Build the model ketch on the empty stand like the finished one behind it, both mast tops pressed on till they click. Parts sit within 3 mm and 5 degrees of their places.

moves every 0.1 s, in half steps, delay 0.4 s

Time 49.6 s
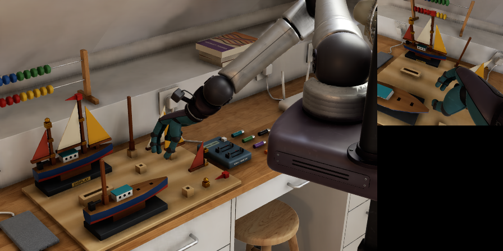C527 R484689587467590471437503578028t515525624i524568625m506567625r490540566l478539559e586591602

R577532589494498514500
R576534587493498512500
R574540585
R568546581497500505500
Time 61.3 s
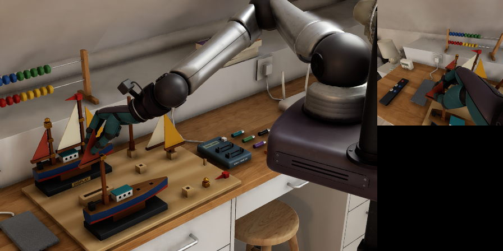C527 R444662543450579465433490574000t517540624i524554626m507552625r490543556l478542551e551597599

hold
hold
hold
R501502498
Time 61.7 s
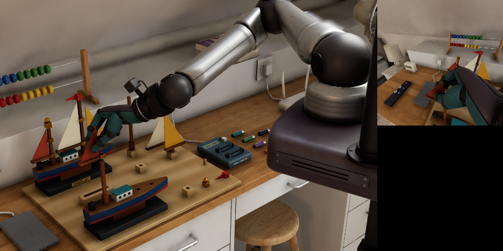C527 R445661544448577462431489572000t517540624i524554626m507552625r490543556l478542551e554599600

R501506496
R501510498
R501510498
R502508499
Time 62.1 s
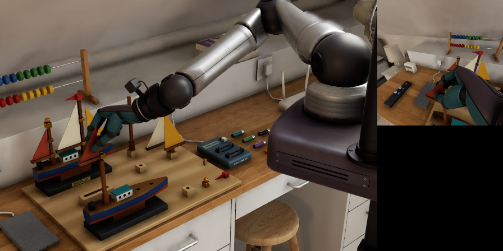C527 R445661544447576462431488572000t517540624i524554626m507552625r490543556l478542551e555599600

R502508499
hold
hold
Rt499513495
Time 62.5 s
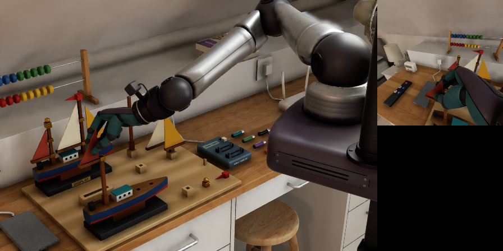C527 R444663543447576462431488572000t517540624i524554626m507552625r490543556l478542551e554600600

hold
hold
R502506499e502516499
R502516499
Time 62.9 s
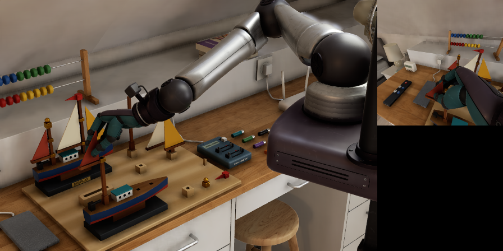C527 R444664543447576462431488572000t517540624i524554626m507552625r490543556l478542551e554601600

R502532499500502500500
R502544499
R503546497500502500500
R501538498500502500500
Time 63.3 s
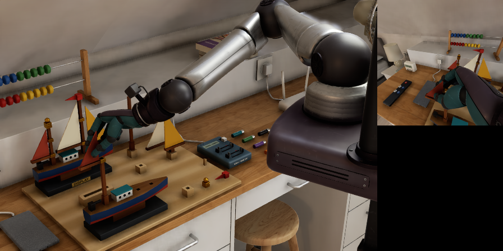C527 R444664543447576462431488572000t516540624i524554625m507552625r490543556l478542551e554602600

R502528499
R502520499
R502516499
R502512499
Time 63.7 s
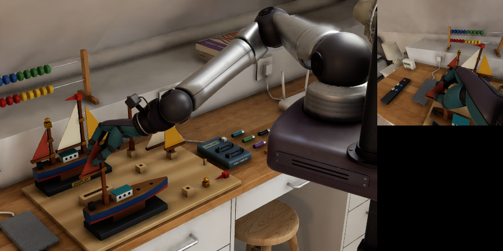C527 R444671543447576463432488572000t516540624i524554625m507552625r490543556l478542551e554608600

hold
hold
hold
hold
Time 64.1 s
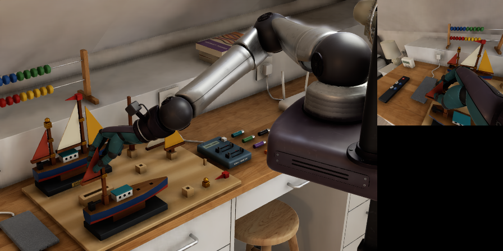C527 R444675543447576463432488573000t516540624i524554625m507552625r490543556l478542551e554611599

R502506499
R502514499
R501528498e501530496
R501540498
R503550497
R504552499
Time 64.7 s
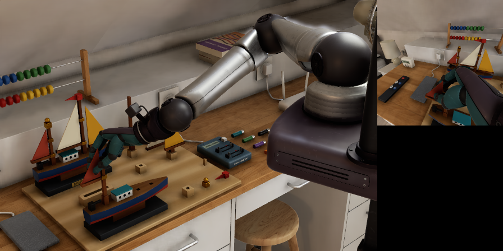C527 R444676543447576463432488573000t516540624i524554625m507552625r490543556l478542551e554612599

R502544499
R502532499t499510496i499495498m499496498
Rt500503499i500498499m500499499
Rt500499500i500501500m500501500
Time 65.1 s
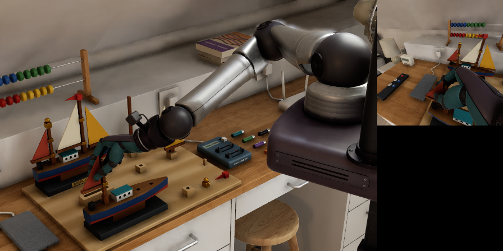C527 R444681543447576463432488573000t516540624i524554625m507552625r490543556l478542551e554617599

Rt500497500i500504500m500503500
Rt500495500i500505500m500505500
Rt499486500i500513500m500515500r500498504l500498503
Rt499489500i499510500m500512500r500499504l500499503
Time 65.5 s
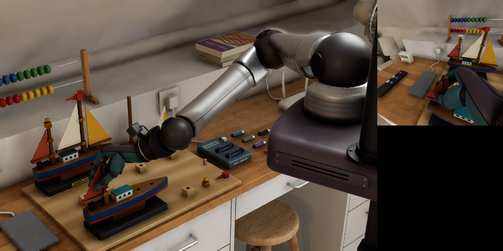C527 R444688543447576463432488573000t516539624i524554625m506553625r490543556l478542551e554621598

Rt499493500r500498507l501498506
Rl501499503
Rr500500504
R504498501r500500502l500500502
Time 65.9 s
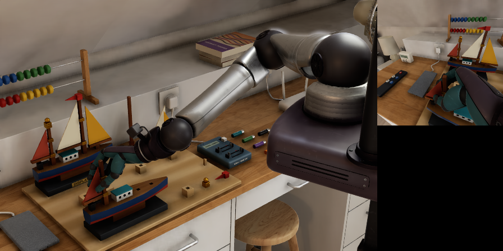C527 R444688543447576463432488573011t516534624i525560625m507559625r490542556l478542551e554622597

R512496507r500500502
R523492516
R542486532r500500502l500500502e550482515
R556484543502500499500e567478518
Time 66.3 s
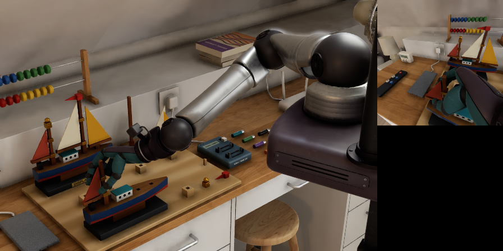C527 R444688543447576463432488573026t515527624i523567625m507567625r490541563l478540556e554622598

R556488544503502497500
R547492535503502495500l501499501
R528498519503502495500
R513500509501500496500
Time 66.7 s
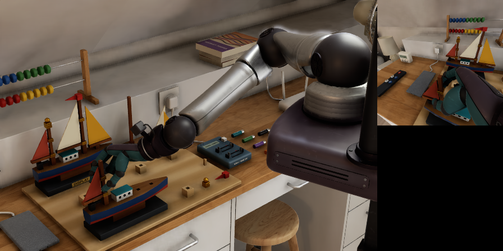C527 R447687545447576463432488573026t515526624i523567625m507567625r490541565l478540558e557620599

hold
R502498499
hold
hold
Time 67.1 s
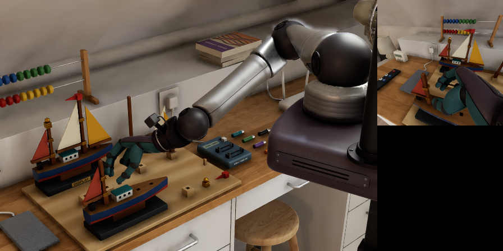C527 R455686552448578465433489573026t515527624i523567625m507567625r490541566l479539560e566616601

Rt500499501i500502501m500499500
Rt499491502i499511502m499491494
Rt499477502i496525502m498481478
Rt500468499i496532498m499479462
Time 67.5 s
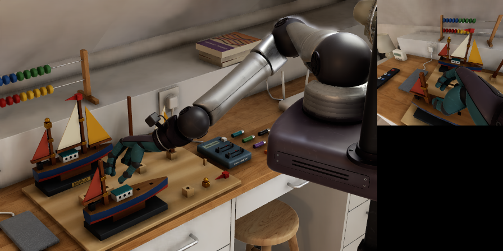C527 R456686552449579465433489573026t515526624i523567625m507567625r490541566l479539560e566615601

Rt501470497i495527496m501488460
Ri495515496m501495472
Rm500498489
Rm500499495
hold
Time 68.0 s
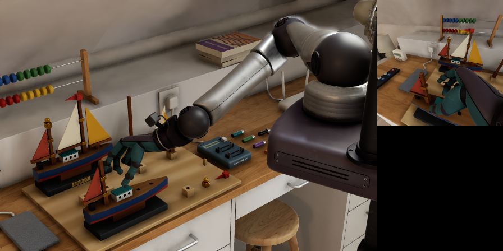C527 R456686552449579465433489573048t514507626i520591628m505548604r490541566l479539560e566615601

R504498501t500509501i500485501
R514494506t500511501i500482501
R528492517502500499500t500515501i500484501
R547496533501500498500t499512500i499486500
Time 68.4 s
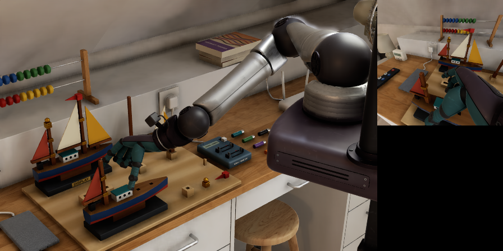C527 R456686552449579465433489573071t515488623i516605624m506544576r490541566l479539560e566615601

R562504545505502495500t499513500i499486500e560474506
R570512551507502488500t500513500i500487500e554460506
R572516550512502482500t500512500i500493500e539446506
R570518551514502477500t500510500i500495500e522434504
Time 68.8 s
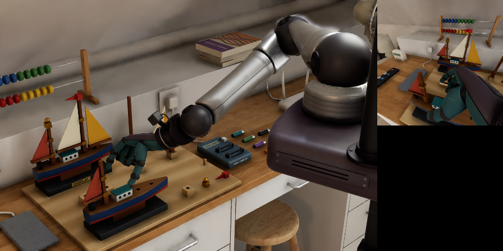C527 R458685554449579465433489573049t515501624i516587625m506544575r490541566l479539560e568614602

R572520548514502475500t500509500i500496500
R570522549516504475500t500501500i500495500m500500499r500500499l500500499
R570524549514504475500t501500500i500498500
R570526549516504475500t500502500i500497500
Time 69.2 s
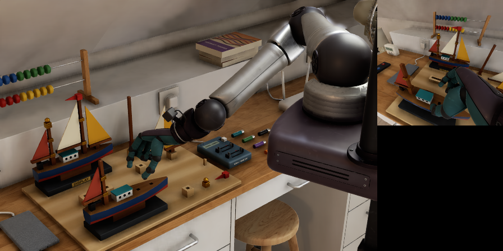C527 R469687562454583469433491573027t515516624i515574625m506544575r490541566l479539560e577608603

R570526549514504475500t501509499i501493499m500500498r500500498l500501499e505450496
R569526547516502475500t500502500i500499500m500500501r500500501l500500501e501454496
R569528547514504475500t500501500i499502500l500500501e501462496
R567530548516502475500e497464497
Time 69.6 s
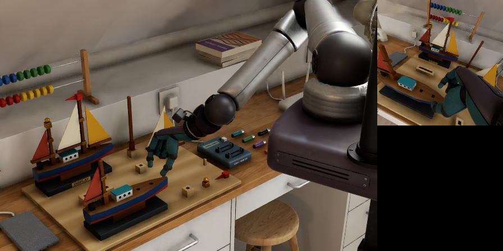C527 R481691570466591477433494574022t515520624i515570625m506543574r490541566l479539559e579597603

R567532548514504475500t500499500e493470496
R565532548516504475500e489474497
R567534546512504478500
R567536546510502485500
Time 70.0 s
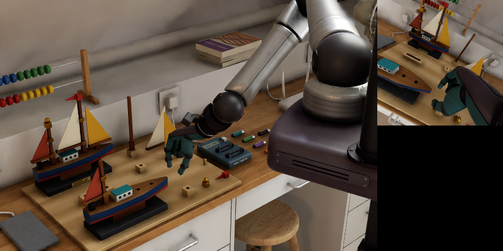C527 R492696579479597485434497575017t515524624i515569625m506543574r490541566l479539560e580590602

R564540542
R553540535
R538532525
R520520513
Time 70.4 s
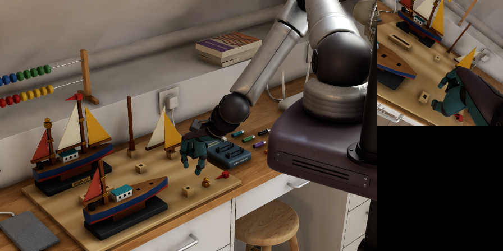C527 R503702587491599493435500576018t515523624i515570625m506543574r490541566l478539560e579586602

hold
hold
hold
hold
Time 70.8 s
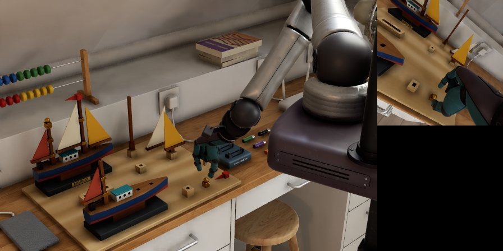C527 R512708593493600494435500576018t515523624i515570625m506543574r490541566l478539560e584588602

hold
hold
R499498496
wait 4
R501510498
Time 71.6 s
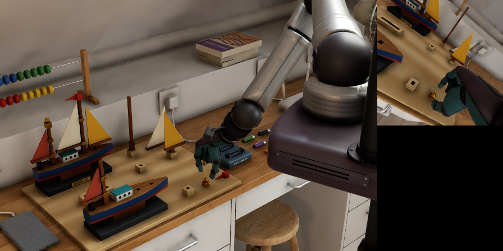C527 R512709593494600494435500576018t515523624i515570625m506543574r490541566l478539560e585589602

R499522498t500505500i500496500
R499530498
R499532498t500501500i500499500e503536503
R502522499t500505499i500495499m500500498r500500498l500500499
R502512499t500499500i500499500m501500500r500500499l501500500
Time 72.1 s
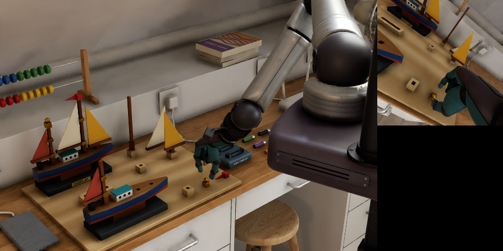C527 R512709593494600494435500576018t515523624i515570625m506543574r490541566l478539560e585589602

Rt500504499i500496499m500500499r500500499l501500499
Rt500502501i500497501m500500501r500500501l501500500
Rt500503500
Rt500503501i500497501
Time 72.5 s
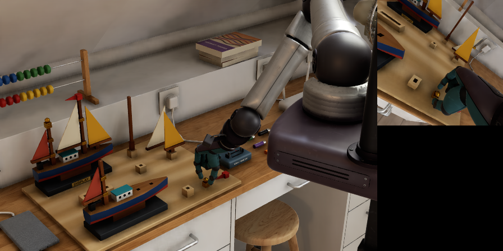C527 R512714593494600494435500576011t515528624i515566625m506543573r490541566l478539559e585594603

Rt500504500i501494500
Rt500504500i501493500
Rt500505500i501493500
Rt500502499i500496499
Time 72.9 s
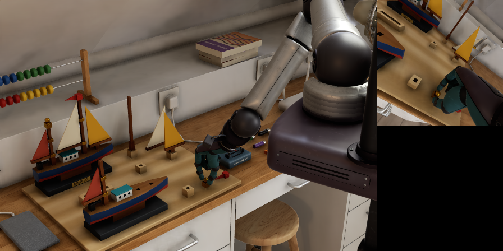C527 R512714593494600494435500576007t515531624i515563626m506543574r490541566l479539559e585595603

Rt500507498i501494497m500500498r500500498l500500498
R501498498m500500497r500500497
R501488498t500509498i501492498m500500497l500500497
R501478498t501509498m500500497r500500497
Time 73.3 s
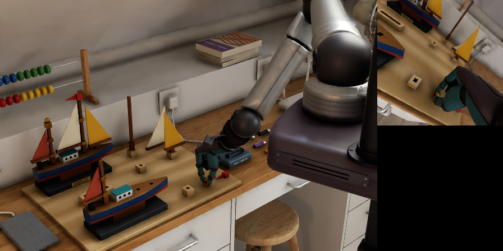C527 R512714593493600494435500576003t515533625i516558627m506543574r490541566l479539559e585595603

R499468498t501508498m500500497r500500497l500500498
R499466498
Rm500500497r500501498l500501498
R501486498
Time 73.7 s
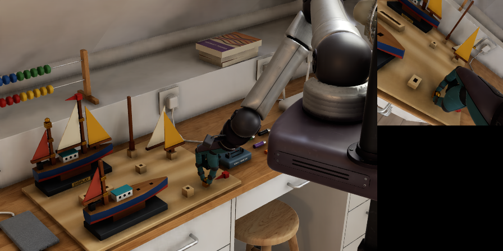C527 R512714593494600494435500576002t515534625i516558626m506543571r490540563l479539557e585595603

hold
hold
R502498499r500501499l500501499
hold
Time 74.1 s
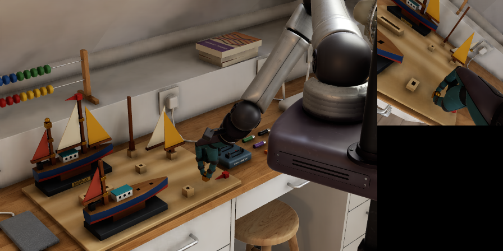C527 R512709593493600495435500576002t515534625i516558626m506544568r490541560l479540555e585590602

hold
hold
R502498499
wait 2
R494486493
R481472485
R457450466e458462497
R436436451500502500500e434458494
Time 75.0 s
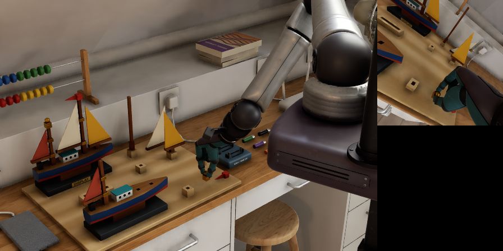C527 R512709593494600494435500576002t515534625i516558626m506544567r490542559l478541553e585589602

R420426437e414450489
R412424431501504498500e400446484
R407424426e397450479
R404424425e399452474
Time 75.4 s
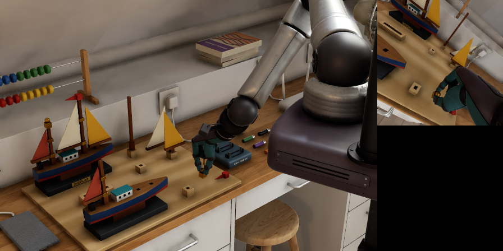C527 R508704591493600494435500576002t515534625i516558626m506544567r490542559l478541553e582586602

R404426425502502499500e402456469
R404428425e405458464
R404430425502502499500t502508498m500501499e405462458
R404430425e410464455
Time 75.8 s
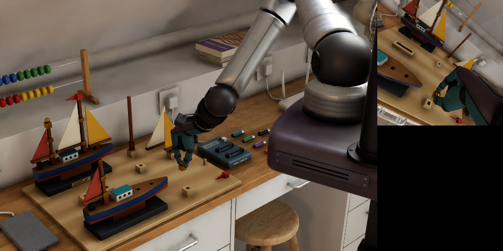C527 R493692580494600495437500577002t515534625i516558626m506544567r490542559l478541553e567578600

R404432425499502498500e414470452
R402432426e418474450
R402436424500502500500e419482450
R402438426500502500500e421488447
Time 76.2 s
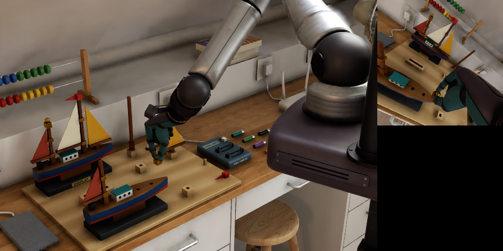C527 R478680568495600496437500578002t515534625i516558626m506544567r490542559l478541553e552571594

R410448432e428496452
R421456439e438500455
R441472454e451506466
R460486468
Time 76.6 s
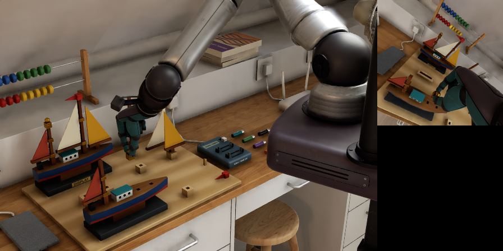C527 R461670556495600496438500579002t516534625i516558626m506545566r490542559l478541553e538566587

R481496483
hold
R499500498
hold
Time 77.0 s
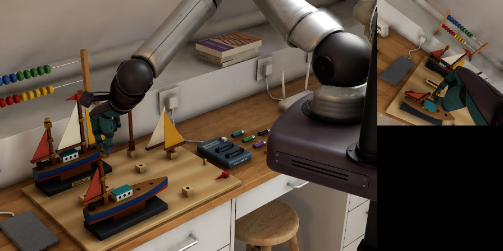C527 R449663547496600496439500579002t516534625i516558626m506545566r490542559l478541553e527565579

hold
hold
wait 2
R505498503
hold
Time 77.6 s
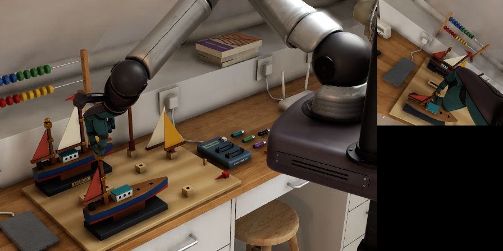C527 R446663545495600496439500579002t516534625i516558626m506545566r490542559l478541553e525566578

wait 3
R502502499
R502506499
R504508501
R504510501
R504508501
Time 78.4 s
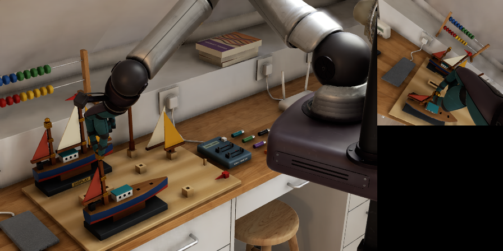C527 R447663545495600496439500579002t516534625i516558626m506545566r490542559l478541553e525566578

R502508501
hold
hold
hold
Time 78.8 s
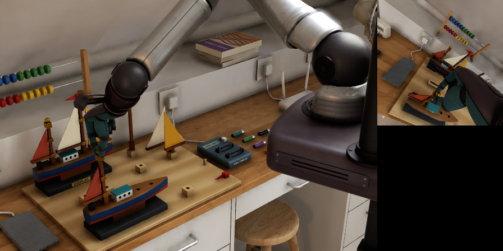C527 R447665545495600496439500579002t516534625i516558626m506545566r490542559l478541553e525567578

hold
R504500501t501512497i502488496r499500499
R507504502499500502500t501514496i502487495m500500498r499500498l500500499
R509506504l500501498
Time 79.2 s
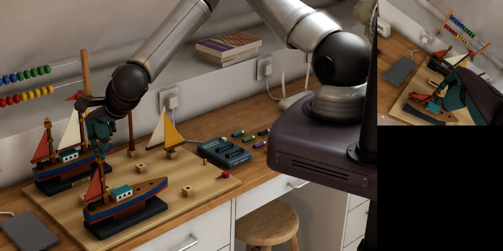C527 R447666546495600496439500579002t516534625i516558626m506545566r490542559l478541553e524568578

R508508506497498503500i502487495m500500497r500501498
R507510504
R505510503
R504510501
R504512501
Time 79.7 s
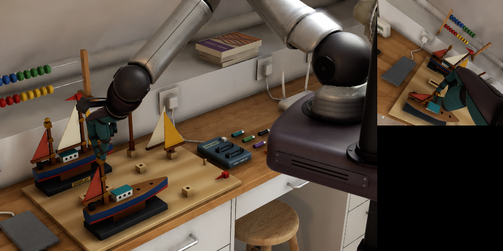C527 R447667546494600496439500579002t515534625i516557626m506545565r490542557l478541552e525568578

hold
hold
R504510499
hold
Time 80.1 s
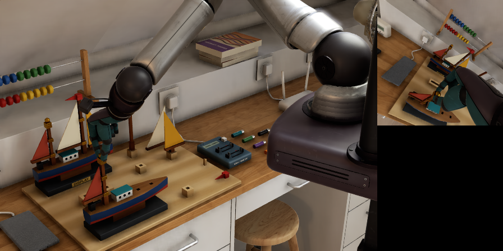C527 R448668546494600495438500578002t515534625i516557626m506545563r490543557l478542551e525568579

hold
Rt502520493i503482493
Rt503526490i504476490
R505512496t503526489
R505514496i505476489r500500499
R507518496
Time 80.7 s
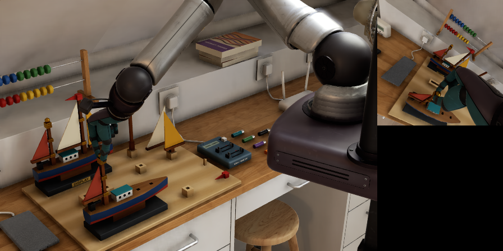C527 R448668547493600495438500578002t515534625i516557626m506545563r490543557l478542551e525569579

R508522498
R508524498
R508526498
R506526498
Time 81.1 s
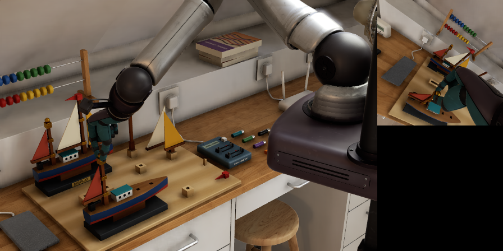C527 R447668546493600495438500578001t515535624i516557626m506545563r490543556l478542551e525569579

hold
R506526500
hold
hold
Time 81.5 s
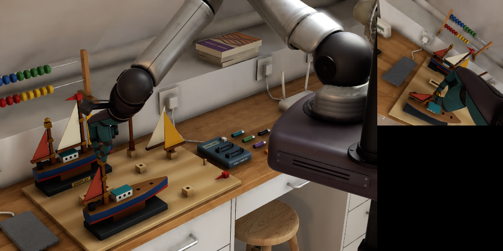C527 R448668546493600495438499578001t515534624i516556625m506545563r490543556l478542551e525569579

R508522498t502521493i504479492
R506518498t501518494i503482493
R506512498t501516495i503484494
R506508498t501514496i502486495e499510502
R504502499t501513496i502487495
R504498499i502488496
R504494499t501513496i502489496
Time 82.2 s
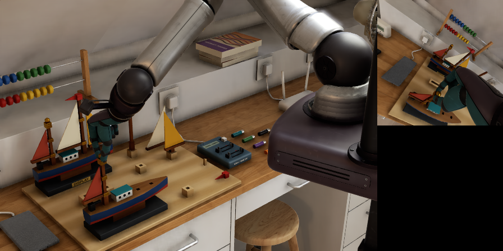C527 R448668546493600495438500578001t515534624i516557626m506545563r490543556l478542551e525569579

R504490499t501512497
hold
Ri502490497
Rt501512497
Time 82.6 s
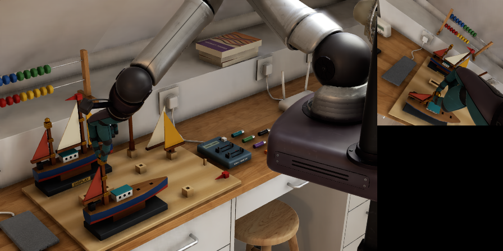C527 R448668546494600495438500578002t515533624i516557626m506545563r490543556l478542551e525569580

hold
Rt501511497
Ri501489496
R502500499500502500500
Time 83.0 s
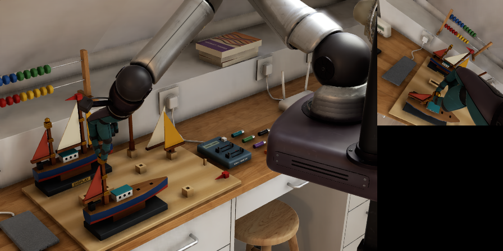C527 R448667546494600495438500578002t515533625i517557626m506545563r490543556l478542551e526568579

R499500498502504499500
R499502496503506497500
R496504495503508497500
R498504494503508497500t501505499i501495499
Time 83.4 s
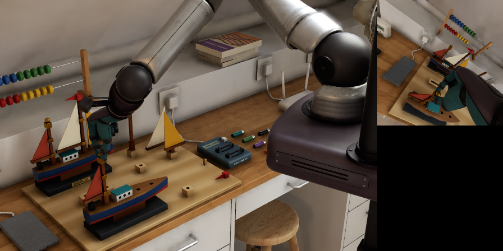C527 R448667546494600495438500578002t515534625i517557626m506545563r490543556l478542551e526568579

Rt501500500i500499500
Rt500498500i500502500
Rt500496500i499504500
Rt500493499i499509499m500500502r500499502l500499501
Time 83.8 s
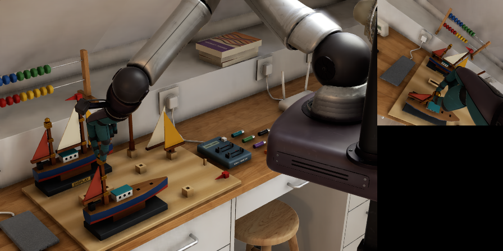C527 R447668546495600496441500581002t515534625i516557626m506545563r490543556l478542551e524569578

Rt500495499m500497504r500497503l501498505
Rt500498499i499504499m500499507r500498506l500499503
Rt500501500m500500504r500499504l501498504
R508494506t500497500i499504500m500500503r500500503l501498503
